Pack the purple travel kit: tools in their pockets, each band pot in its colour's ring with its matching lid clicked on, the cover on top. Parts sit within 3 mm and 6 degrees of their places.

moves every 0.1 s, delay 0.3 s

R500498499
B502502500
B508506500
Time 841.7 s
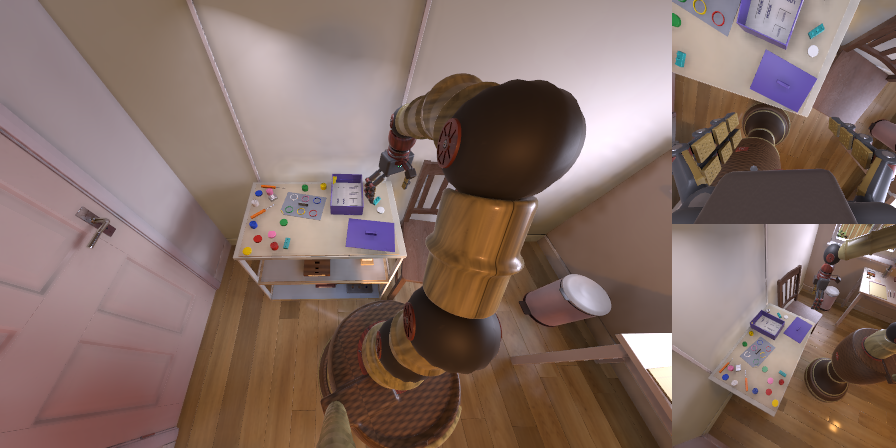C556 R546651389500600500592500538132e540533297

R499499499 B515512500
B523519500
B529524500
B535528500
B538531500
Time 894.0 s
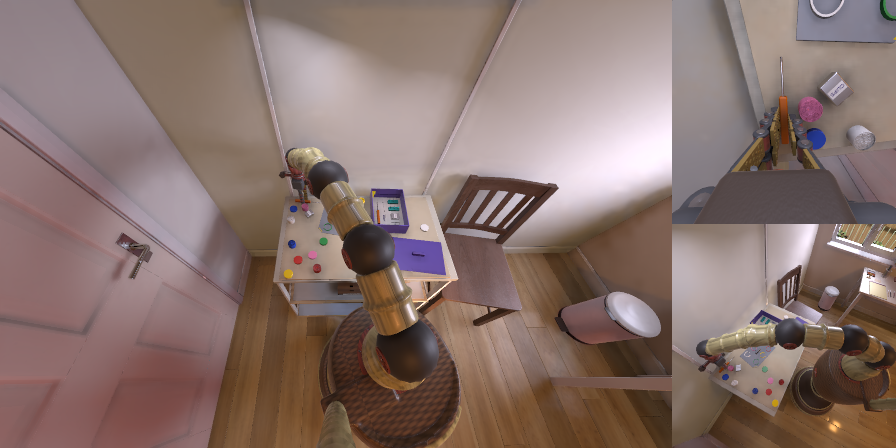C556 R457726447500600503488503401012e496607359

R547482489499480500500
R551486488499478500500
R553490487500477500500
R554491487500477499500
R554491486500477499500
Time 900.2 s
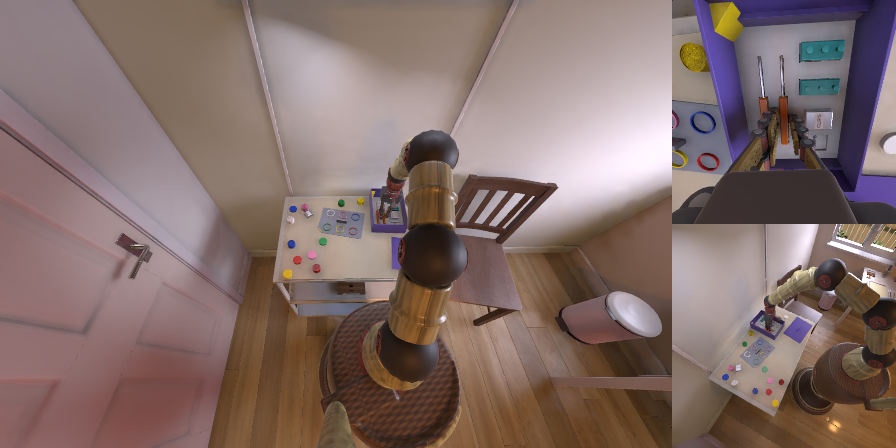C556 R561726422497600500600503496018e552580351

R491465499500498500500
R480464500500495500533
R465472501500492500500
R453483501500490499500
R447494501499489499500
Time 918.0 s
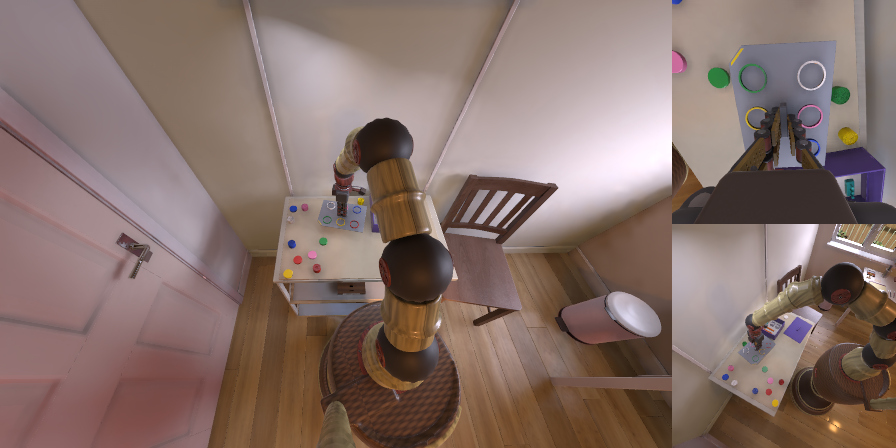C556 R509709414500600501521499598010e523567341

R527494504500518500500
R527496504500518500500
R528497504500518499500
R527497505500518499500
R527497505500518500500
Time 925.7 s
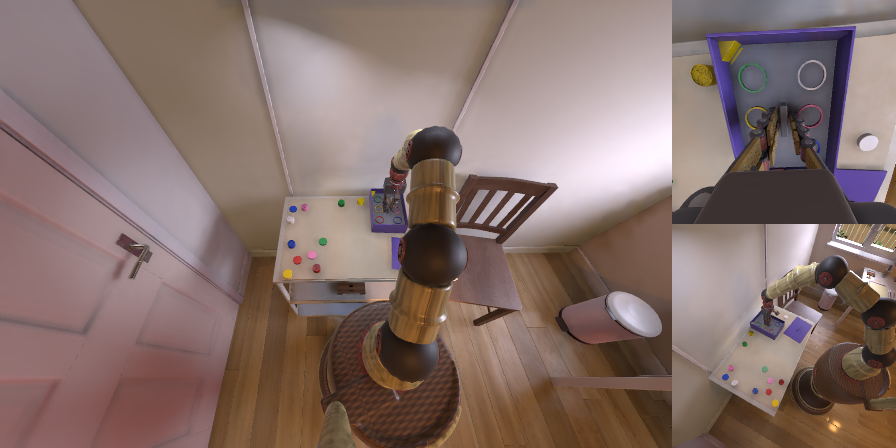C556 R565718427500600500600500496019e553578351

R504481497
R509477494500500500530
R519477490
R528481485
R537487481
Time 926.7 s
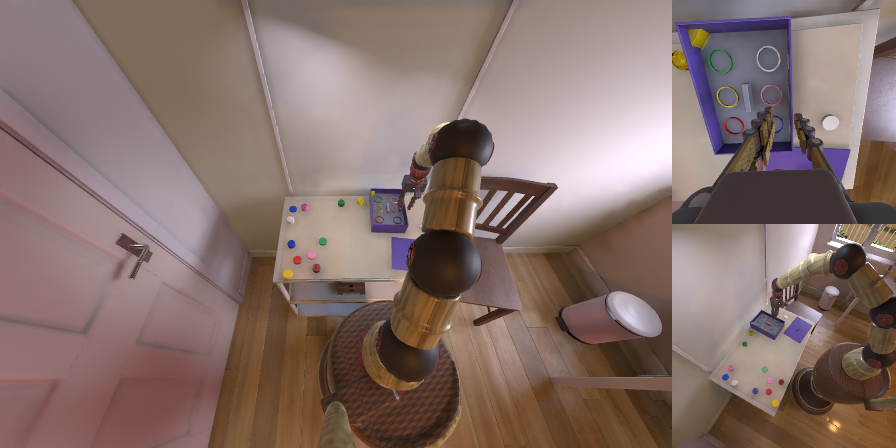C556 R584706418499600500600501496037e560569342

R536512480
R529517484
R518519489501500499500
R510520493
R503515497
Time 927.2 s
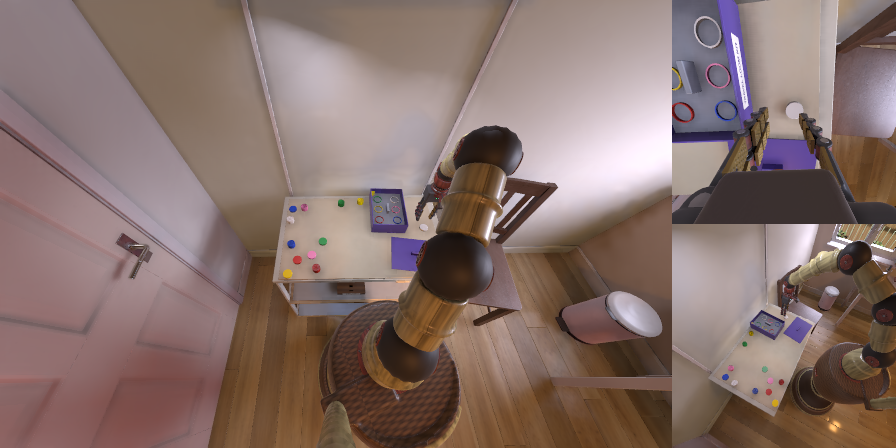C556 R605711408499600500600501496049e572570338

R501510498
R500504499
R499501498
hold
hold
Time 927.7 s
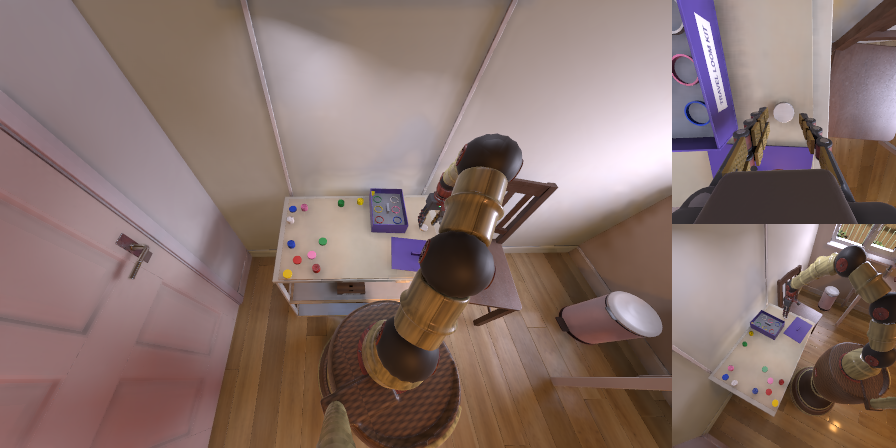C556 R609720405500600501600500496049e576575340

hold
R500504499
R500509500
R499514499
R500513500500500500460
R499511499500500500460
R500507499500500500460
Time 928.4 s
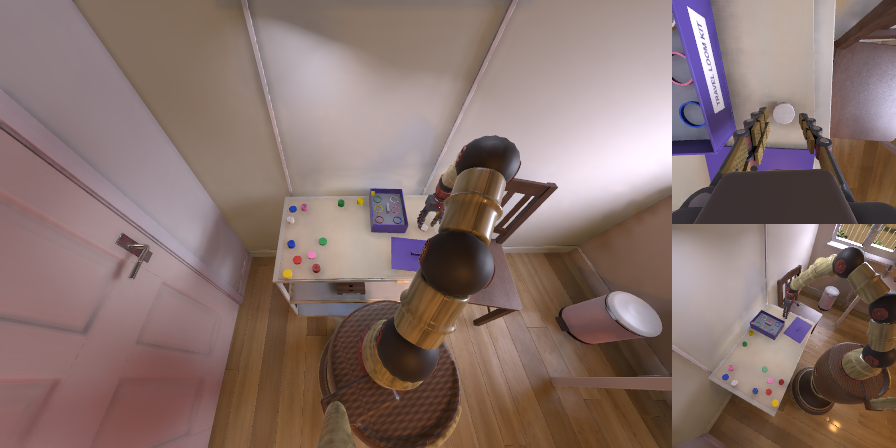C556 R609723406500600500600500496049e577577341

hold
R499499498500500500460
R499498499501500500460
hold
hold
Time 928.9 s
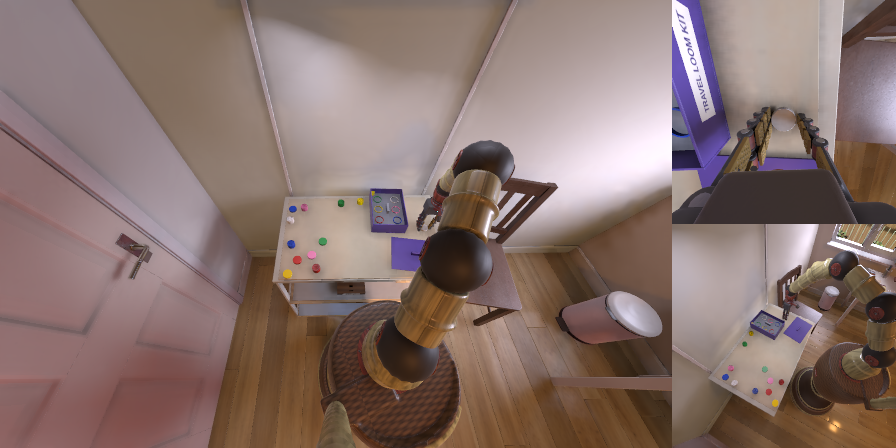C556 R609728406500600500600500496039e578581343

hold
hold
hold
R500494499
R500489499
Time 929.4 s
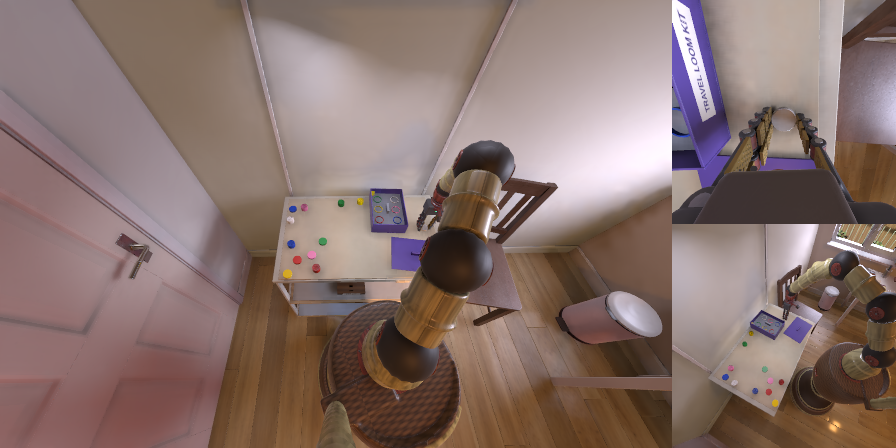C556 R609728406500600501600500496038e578581343

R500481498
R499473498
R495463499
R488458500499499500500
R472464501499497500500
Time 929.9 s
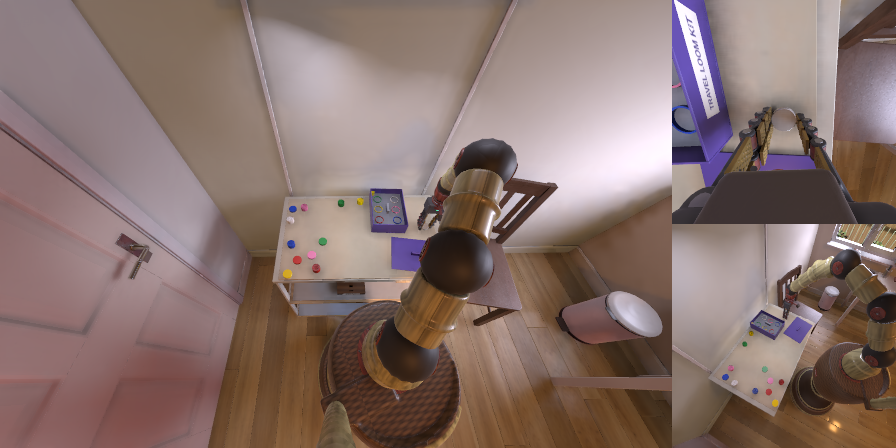C556 R609725405500600501600500496038e577578341

R457475502500496500500
R448486502500495500500
R446493503500495501500
R445498502499495501500
R445500502500495501500
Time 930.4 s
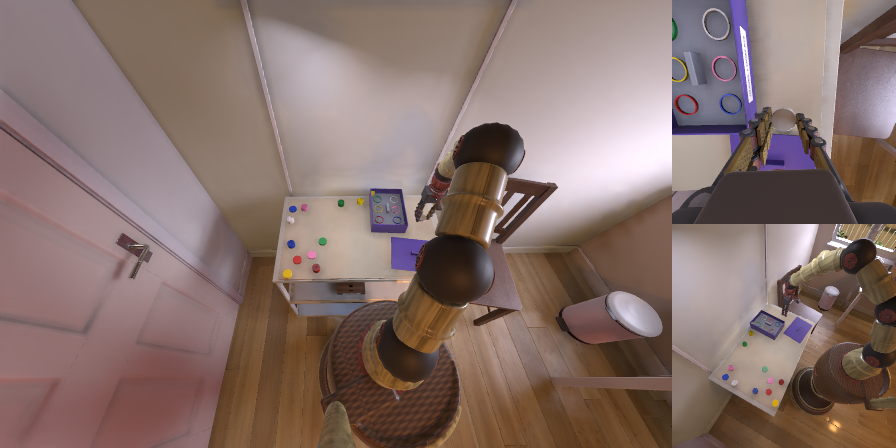C556 R601708406500600501600500499038e568566336

R445499503500495501500
R445499502500495501500
R445499502500495501500
R445499502500496501500
R445499502500495501500
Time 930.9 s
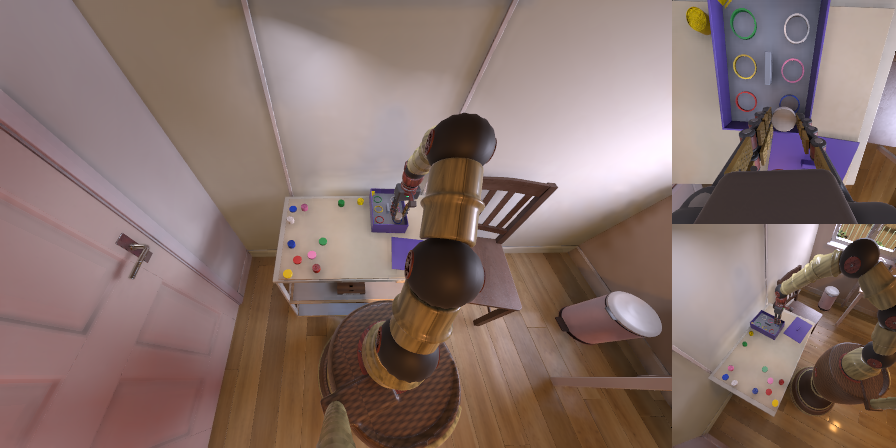C556 R570707408500600500600500509038e554562336

R444500502500495501500
R445500502500495501500
R445500502501495501500
R445499502501495501500
R445499502500495501500
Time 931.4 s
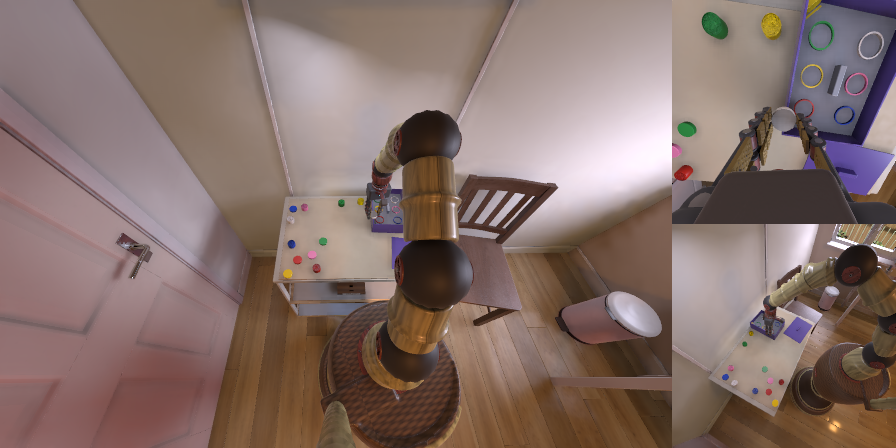C556 R541707410500600500598500518038e540562338

R445499503500495501500
R445500503500495501500
R445499503500496501500
R446499502500496501500
R446499503501495501500
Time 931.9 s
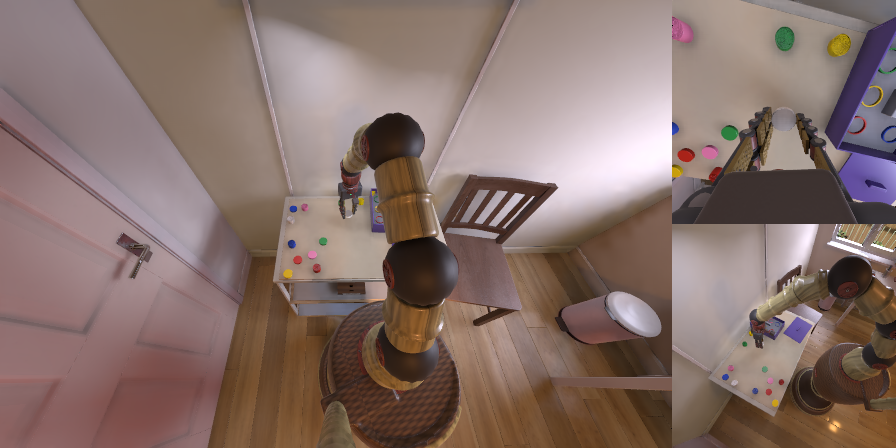C556 R512708412500600500596500527038e525564339

R446500503501495501500
R446499503500495501500
R446500503500495501500
R446500503500495501500
R447500503500495501500
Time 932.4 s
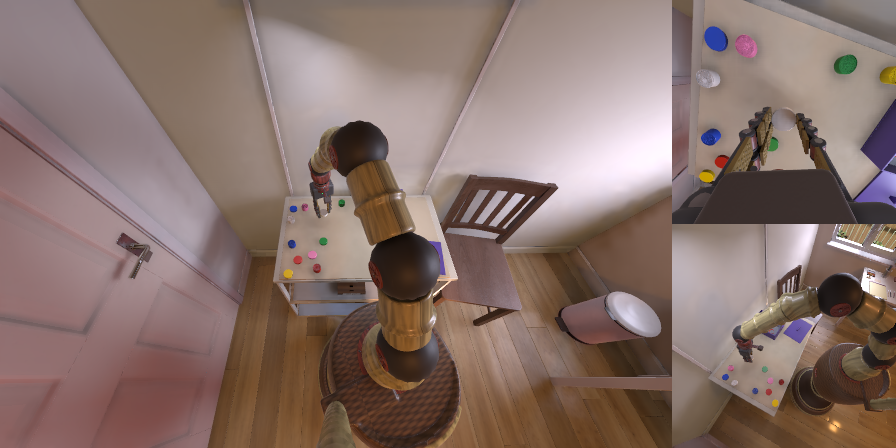C556 R483708414500600500594500535038e510569340

R452500502500496501500
R458503502501496501500
R468508501501497501500
R478512500500498501500
R489512500
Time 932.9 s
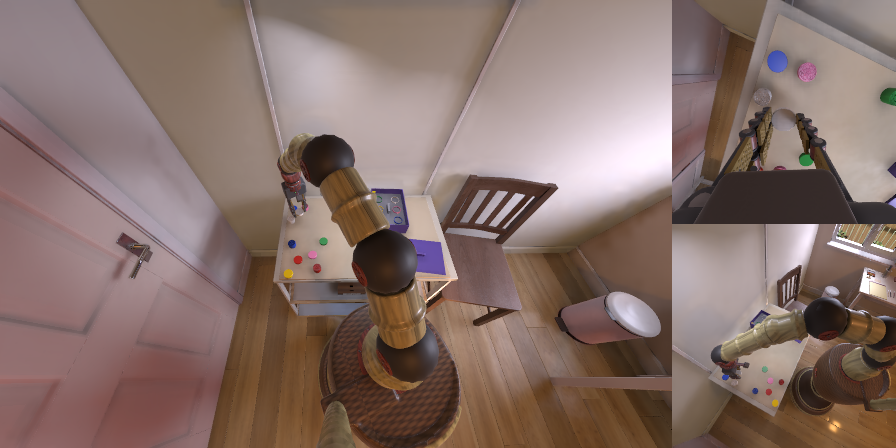C556 R454709416500600499590500543038e496577342

R497509500
R501505500
hold
R502499499
hold
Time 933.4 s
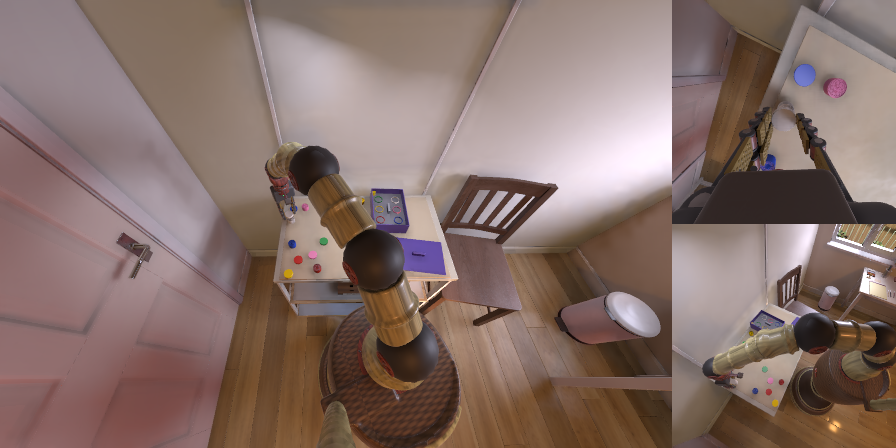C556 R443715416499600500589501546038e490584343

R501499499500499500500
hold
hold
R502498500
hold
R502498500
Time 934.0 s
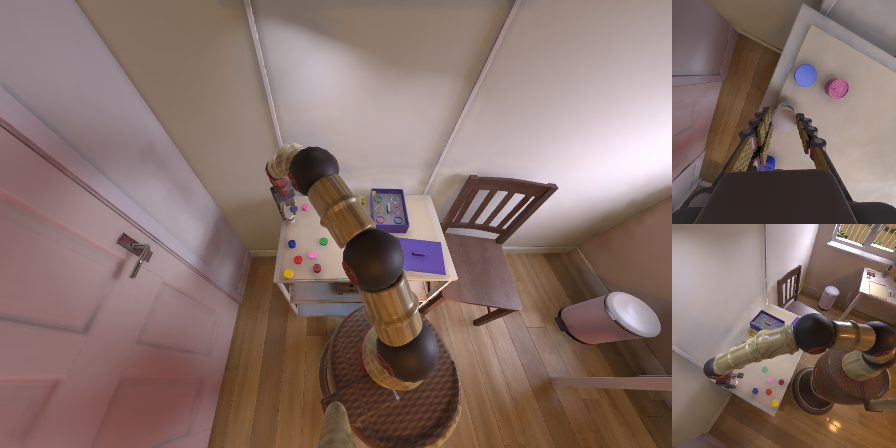C556 R443716416499600500588501547038e490585344

R503498500
R504498500
hold
hold
hold
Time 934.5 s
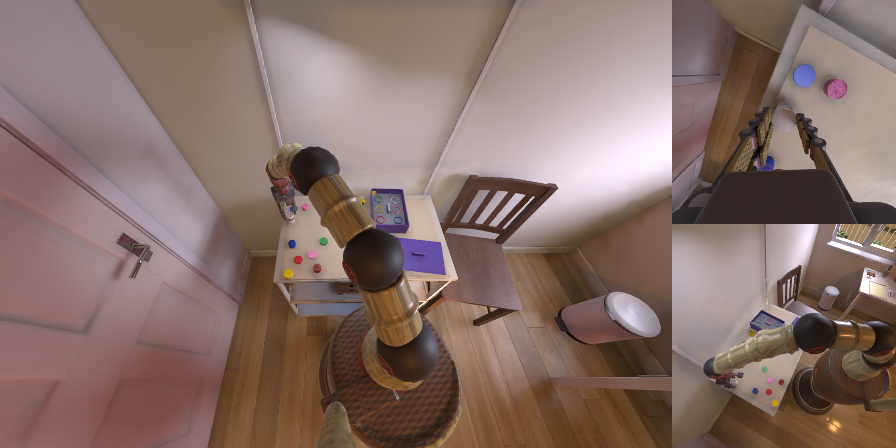C556 R444716417499600500588501547038e490585344

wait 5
R500498499
hold
hold
hold
R502503499
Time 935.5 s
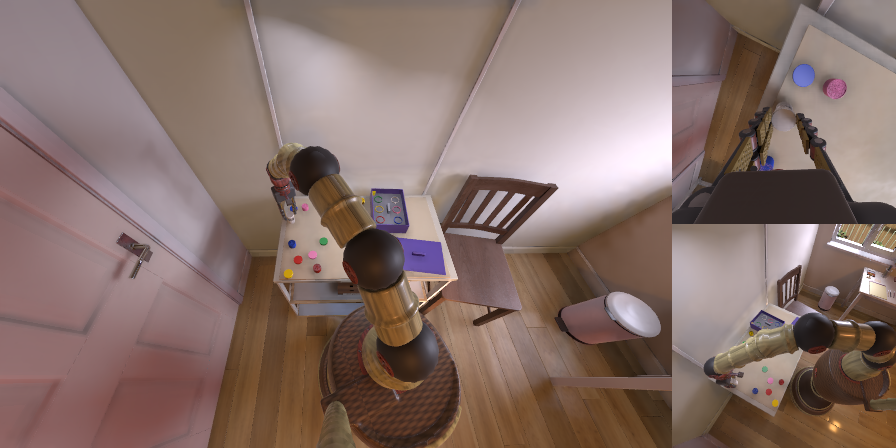C556 R444716416499600500588501547038e490585344

R502508499
R502511499
R501509500
R501507499501499500500
R501504499501498500500
R501502499500494500500
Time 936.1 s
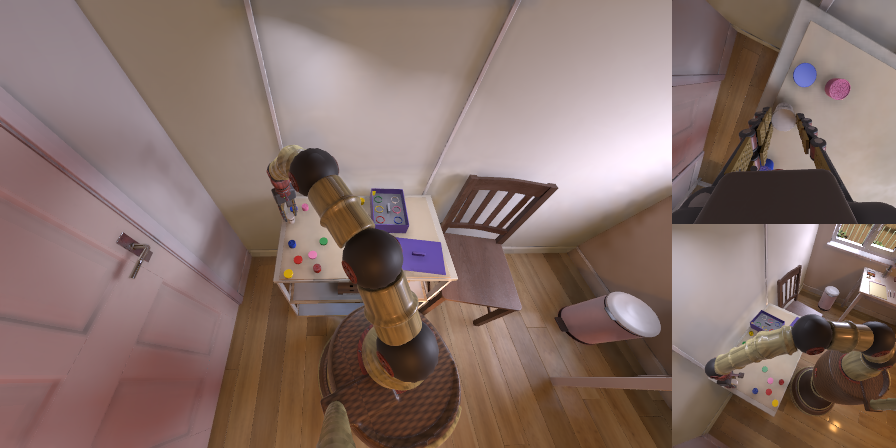C556 R444718416499600500588501547038e489587345

R501501500500490500500
R501501500500489500500
R501501499500490501500
R501500499500493501500
hold
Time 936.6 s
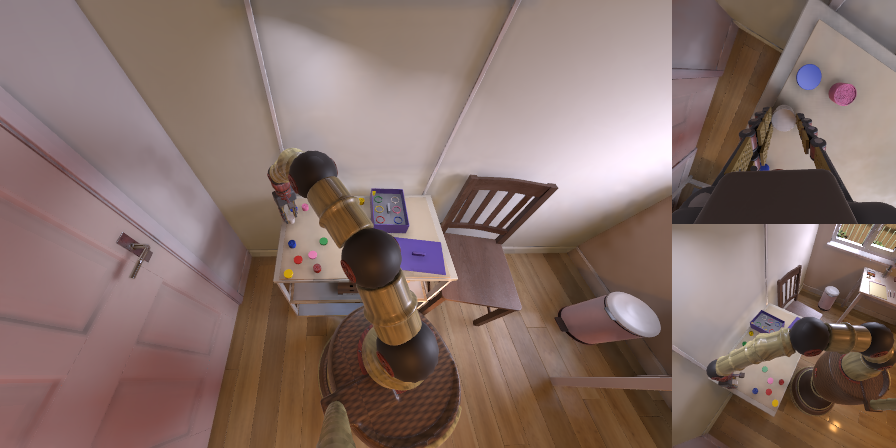C556 R444722416500600500585500552038e489589346

hold
R502500499
R502503499
R502506499
R502508498
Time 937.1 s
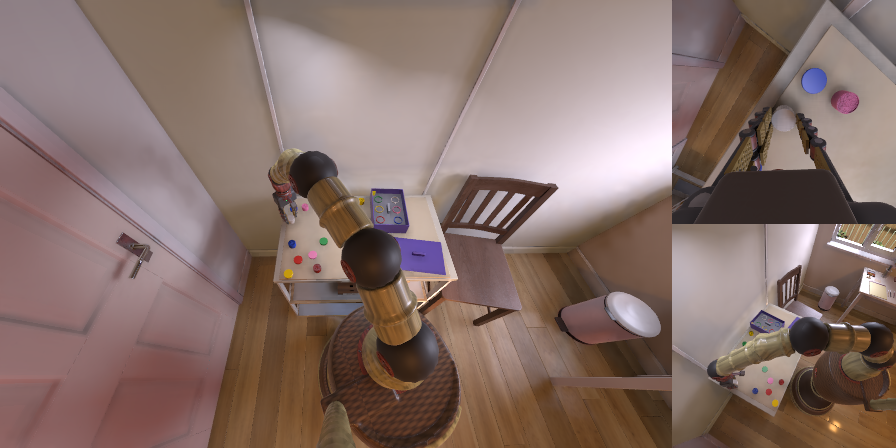C556 R444723416499600500578501562038e489589346

R502512497
R503515497
R503516497
R503517496
R503517496
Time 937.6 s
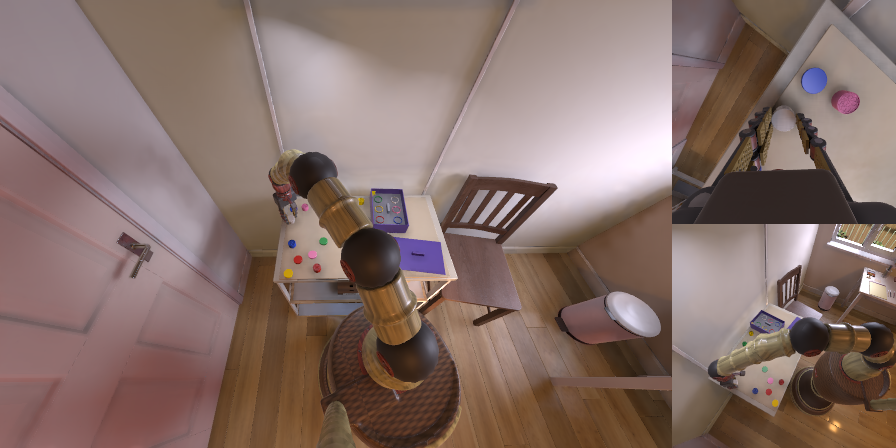C556 R444724417499600500578501562038e488590347

hold
R503514496
R503510497
R502504498
R502498498
R502494498
